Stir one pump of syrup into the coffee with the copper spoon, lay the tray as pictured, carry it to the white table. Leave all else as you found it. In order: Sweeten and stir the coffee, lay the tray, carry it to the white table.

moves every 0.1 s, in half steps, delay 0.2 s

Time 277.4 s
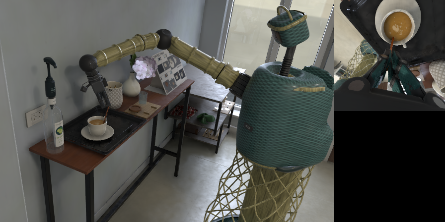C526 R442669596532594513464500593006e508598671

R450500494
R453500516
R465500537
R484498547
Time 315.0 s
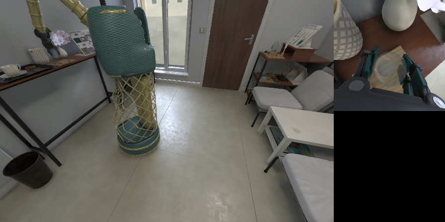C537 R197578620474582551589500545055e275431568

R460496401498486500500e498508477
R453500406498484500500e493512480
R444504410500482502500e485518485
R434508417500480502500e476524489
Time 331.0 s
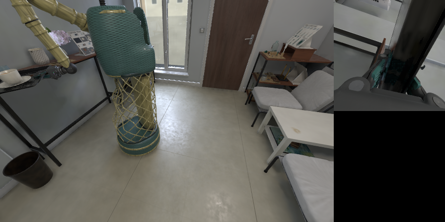C537 R258590482412507453494400495008e286468502

R516490446484476507500e480524500
R515488450484480509500e473526503
R515488454484484509500
R509490463484488507500e485526495
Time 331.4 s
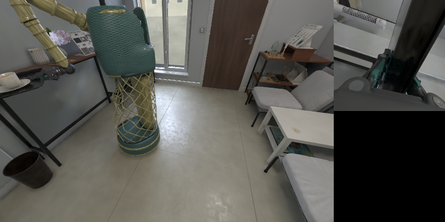C537 R262590470424508435495400493008e283467505

R510490469484490507500e475528501
R506490479484492507500e468530506
R505490485485494505500e471530505
R502490490e477528502
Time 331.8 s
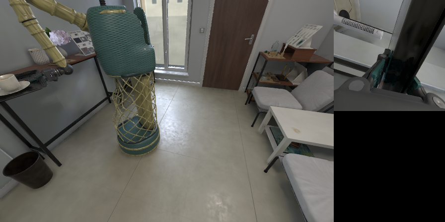C537 R265590463432507427497400493007e281467507

Re483528495
hold
R502490500480500508500
R502490500476500508500
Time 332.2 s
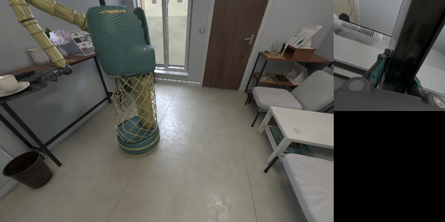C537 R265590461433508426496400493007e279468508

R500490500480500507500
hold
R502490500484500507500
B500500505
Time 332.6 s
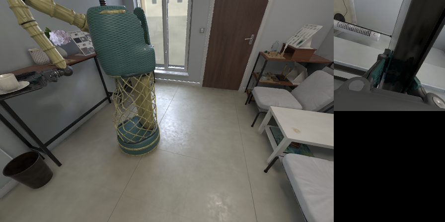C537 R265590461433505426497400496007e278469508

B500500516
B500500530
R505488495 B500500542
B500500554
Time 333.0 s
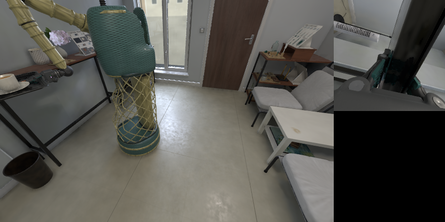C537 R268590457435504424497400498007e280470502

B500500563
R502492498487498506500 B500500570
R502492498485500505500 B500500574
R504488499483500505500e500508492 B500500576
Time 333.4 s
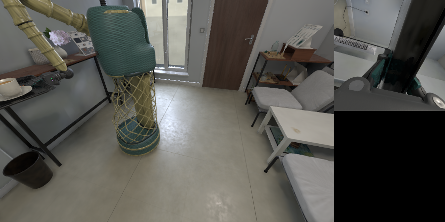C537 R287590436449503414498400497007e293470481

Re501506496 B499500576
B499500572
R500488502481500503500 B500500565
R498492502484502501500 B500500557
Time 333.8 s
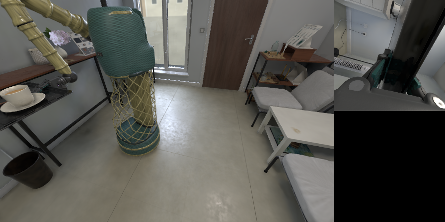C537 R318590413471504404499400496007e314470460

B500500547
R497490504486502499500 B500500535
Re492508490 B500500522
Re492508490
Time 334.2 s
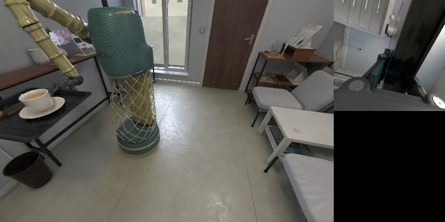C537 R342590401486504401501400496007e329470448

R496490501e489506492
Re489506492
R500488502481500494500e490508488
Re494510489
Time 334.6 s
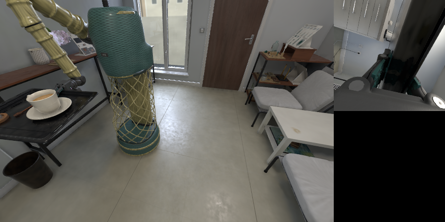C537 R346590400488504401502400496007e331470447

R500492500483500495500e494508487
Re498506489
R502490500481500494500e495508485
Re498510487
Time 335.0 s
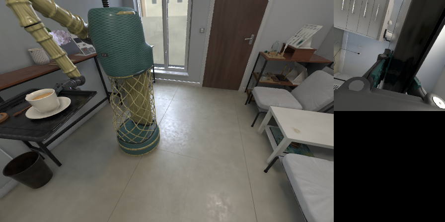C537 R345590400488504401500400496007e330470447

Re498508487
R502492502486500499500
R502490502484500497500
hold
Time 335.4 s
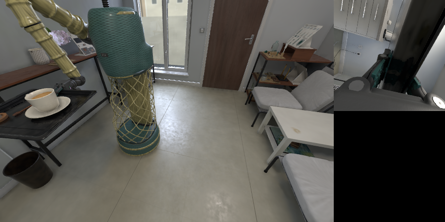C537 R345590400488503401499400497007e330470447

hold
R500492500
hold
hold
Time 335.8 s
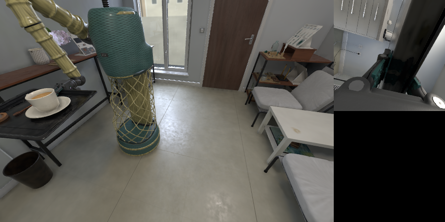C537 R345590401488503401499400497007e330470447

hold
hold
hold
hold
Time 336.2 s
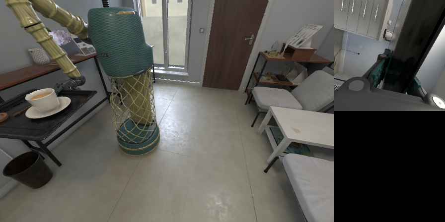C537 R345590401488503401499400497007e330470447

hold
hold
hold
hold
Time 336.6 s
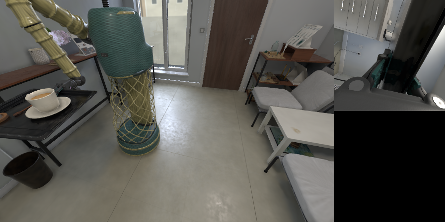C537 R345590401488503401499400497007e330470447

hold
hold
hold
hold
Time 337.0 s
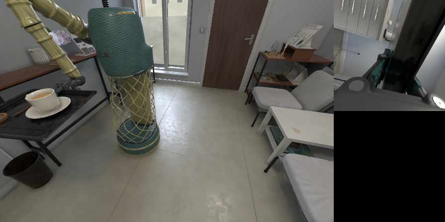C537 R345590401488503401499400497007e330470447

hold
hold
hold
hold
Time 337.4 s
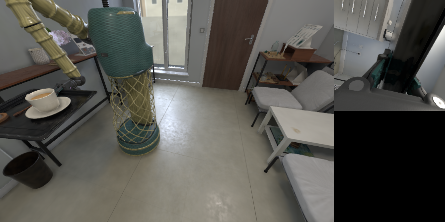C537 R345590401488503401499400497007e330470447

hold
hold
B500500502
B500500510
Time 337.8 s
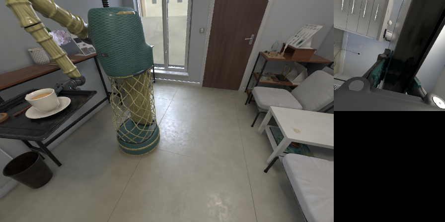C537 R345590401488503401499400497007e330470447

B500500523
R506490499 B500500536
B500500548
R506490499 B500500558
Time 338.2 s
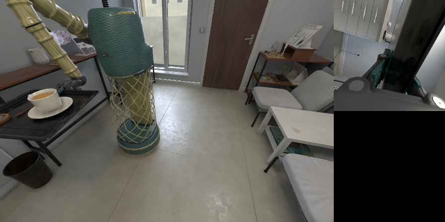C537 R353590398493503400499400497007e337471442

B500500566
R504490501483498495500 B500500572
B500500575
R502490500485500495500 B500500577
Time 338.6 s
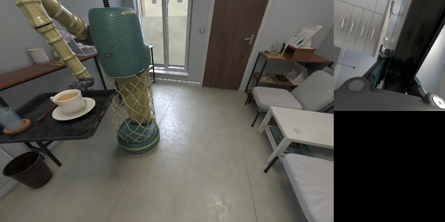C537 R383590392511503401500400497007e361471432

B500500573
B500500569
R500490502487498492500 B500500561
R498490502 B500500554
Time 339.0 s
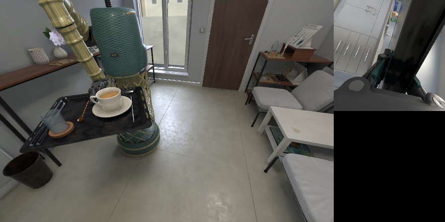C537 R421590392533502406501400498007e390471427

R498490502487502492500 B500500542
B500500530
R496490499 B500500516
R494490499
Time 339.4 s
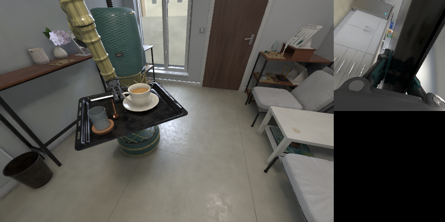C537 R445590397547502412503400499007e408471427

hold
hold
hold
R500492502487500492500
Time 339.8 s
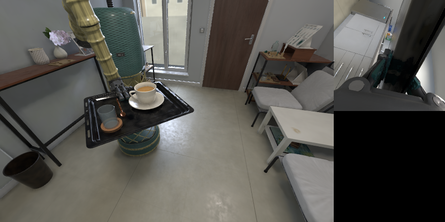C537 R447590397548502412503400499007e409470427

hold
R500492502490502488500
hold
hold
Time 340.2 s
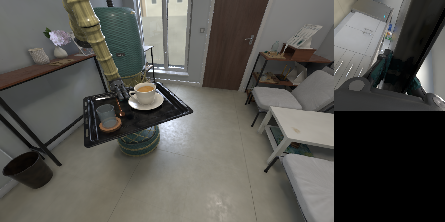C537 R447590398547502412504400499007e409471427

hold
R502488502488500486500
hold
R502490500490500488500
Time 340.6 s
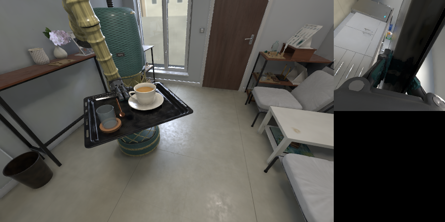C537 R447590398547503412504400499007e409471426

hold
hold
hold
hold
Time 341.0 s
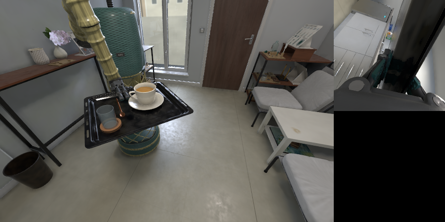C537 R447590398547503412503400498007e408471426

hold
hold
hold
hold
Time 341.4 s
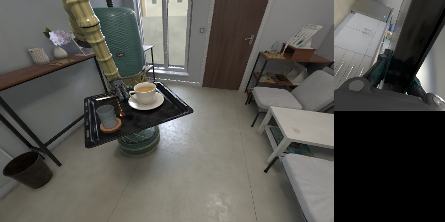C537 R447590398547503412503400499007e409471426

hold
hold
hold
hold
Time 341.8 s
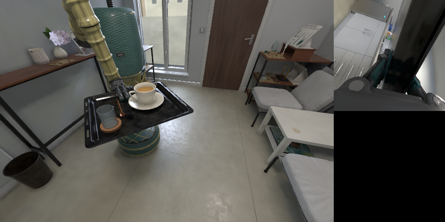C537 R447590398547503412503400499007e409471426

hold
hold
hold
hold
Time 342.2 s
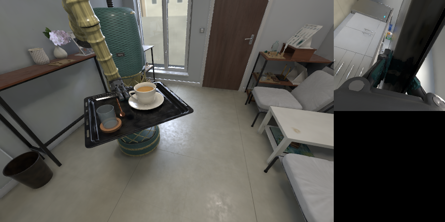C537 R447590398547503412503400499007e409471426

hold
hold
hold
hold
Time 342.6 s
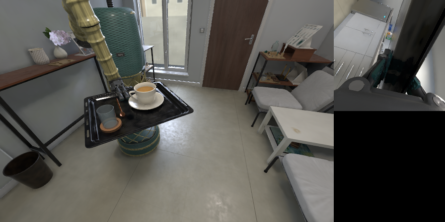C537 R447590398548503412503400499007e409471426

hold
hold
R498490500 B500500501
B500500507
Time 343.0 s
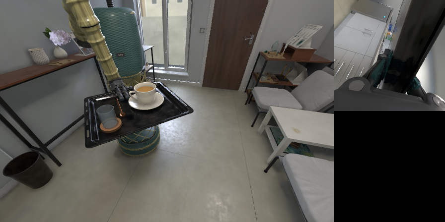C537 R447590398548503412503400499007e409471426

B500500518
B500500531
R507490503 B500500543
B500500555
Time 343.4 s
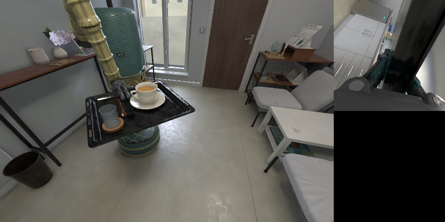C537 R452590399550503413503400499007e415471427

R506490503 B500500564
R504490503488498488500 B500500570
B500500574
B500500576
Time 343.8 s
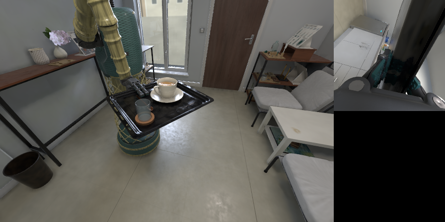C537 R479590411565503424503400499007e439471432

B500500576
R502490502492500486500 B500500571
R500490502 B500500564
B500500556
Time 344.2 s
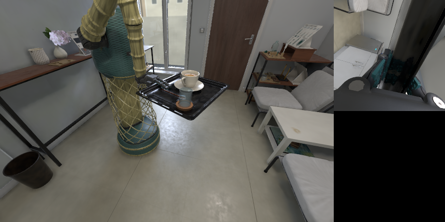C537 R510590432580502440503400501007e467471444

R496488499495500485500 B500500545
R496490497495500485500 B500500532
B500500519
R498490498
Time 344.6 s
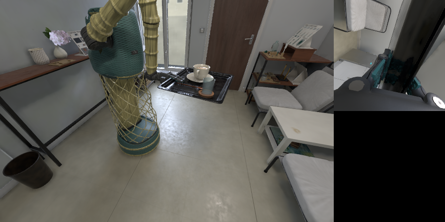C537 R529590450589502454504400503007e482471455

R496490497497502485500
hold
R500490502501500482500
R502490502501498482500
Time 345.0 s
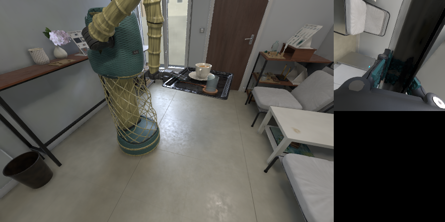C537 R530590452589502455505400504007e483471456

R500490500499500484500
hold
hold
R498492502495500485500
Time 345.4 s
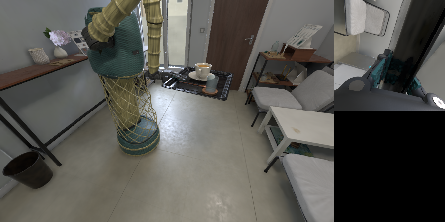C537 R530590452589503455504400502007e483471455

hold
R500492502499500486500
R502490502501498484500
hold
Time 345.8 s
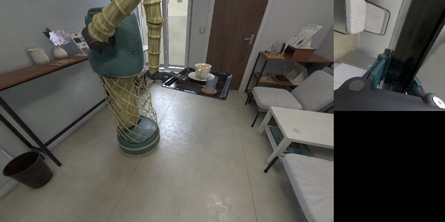C537 R530590452589502454505400503007e483471455

hold
hold
hold
hold
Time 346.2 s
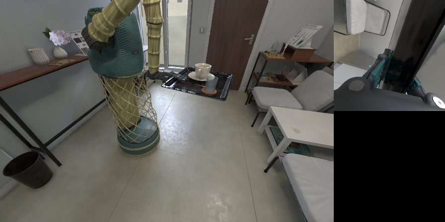C537 R530590452589503454504400502007e483471455

hold
hold
hold
hold
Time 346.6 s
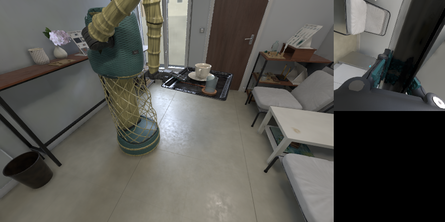C537 R530590453589503454504400502007e483471455

hold
hold
hold
hold
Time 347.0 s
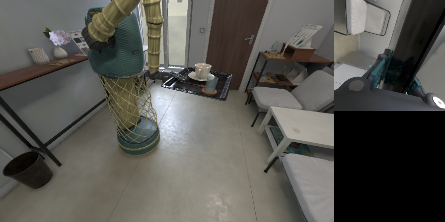C537 R530590453589503455504400502007e483471455

hold
hold
hold
hold
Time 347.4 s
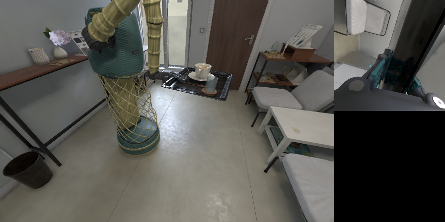C537 R530590453589503455504400502007e483471455

hold
hold
hold
hold
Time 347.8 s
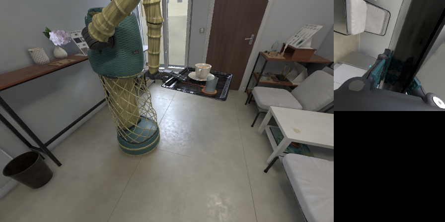C537 R530590453589503455504400502007e483471455

hold
hold
hold
hold
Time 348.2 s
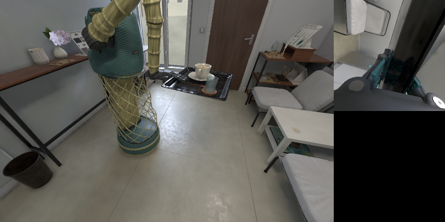C537 R530590453589503455504400502007e483471455

hold
hold
hold
hold
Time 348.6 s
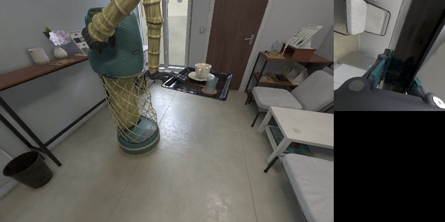C537 R530590453589503455504400502007e483471455

hold
hold
B500500503
B500500511
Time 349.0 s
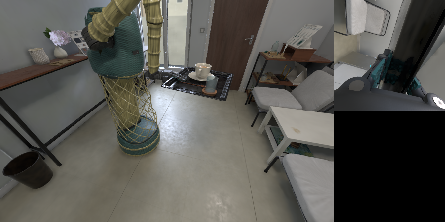C537 R530590453589503455504400502007e483471455

B500500524
B500500537
R503490507 B500500549
B500500559
